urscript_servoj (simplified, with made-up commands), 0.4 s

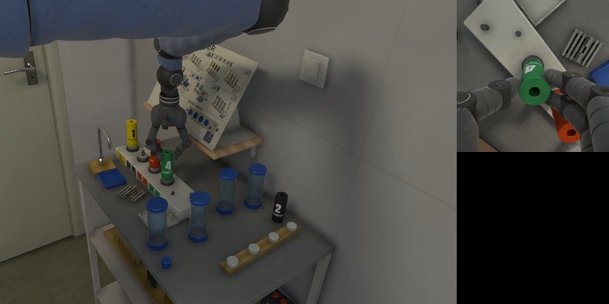R joints 89 30 -115 87 -64 0 40, 818 -175 162, 0 2 -100, -31 95 2, 25, tips 0 -25 176, 15 22 178, -15 24 178. Torso joints 927. Base. Camera -124 -708 814, 81 28 -51, 37 -92 8
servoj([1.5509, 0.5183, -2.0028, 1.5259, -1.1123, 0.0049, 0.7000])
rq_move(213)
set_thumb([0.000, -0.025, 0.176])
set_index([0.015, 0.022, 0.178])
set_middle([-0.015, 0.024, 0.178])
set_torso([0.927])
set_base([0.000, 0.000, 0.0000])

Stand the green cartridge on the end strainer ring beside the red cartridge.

servoj([1.5466, 0.5189, -2.0012, 1.5221, -1.1107, 0.0033, 0.7049])
rq_move(202)
set_thumb([0.000, -0.029, 0.176])
set_index([0.015, 0.025, 0.178])
set_middle([-0.015, 0.028, 0.178])
set_base([0.000, 0.000, 0.0002])
